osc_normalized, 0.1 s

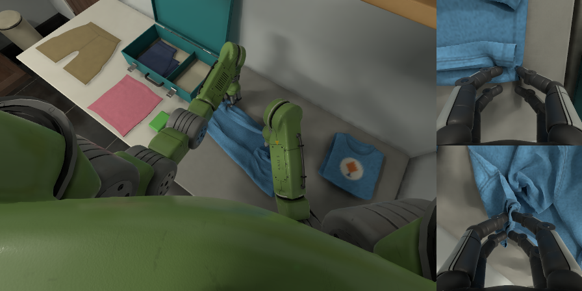R 390 -153 871, 19 -19 -96, -39 89 -25, 0, tips 18 -6 148, 18 9 147, -18 4 147, -18 -11 147. L 586 61 799, 0 0 -100, 60 80 0, 20, tips 18 18 147, 18 -18 147, -18 -19 147, -18 18 146. Base. Camera 86 11 1512, 34 7 -94, 20 -98 0

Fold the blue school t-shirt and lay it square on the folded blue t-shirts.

[-0.023, 0.018, -0.016, -0.038, -0.037, -0.005, 1.00, 0.000, 0.000, 0.000, 0.000, 0.000, 0.000, 0.000, 0.000, 0.000, 0.000, 0.000, 0.000, 0.000, 0.000, 0.000, 0.000, 0.000, 0.000, 0.68, 0.000, 0.000, 0.000, 0.000, 0.000, 0.000, 0.000, 0.000, 0.000, 0.000, 0.000, 0.000, 0.000, 0.000, 0.000]
